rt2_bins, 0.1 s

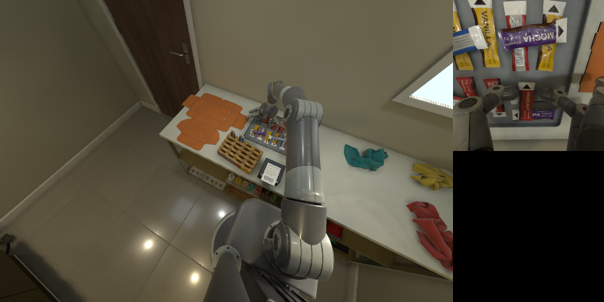R 759 234 825, 1 2 -100, 10 100 2, 35, tips 0 -31 158, 30 124 157, 0 28 160, -30 125 157. Base. Camera 1 184 1659, 45 21 -87, 41 -91 0

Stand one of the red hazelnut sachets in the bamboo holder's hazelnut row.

0 128 128 126 128 128 128 195 128 128 128 128 128 128 128 128 128 128 128 128 128 128 128
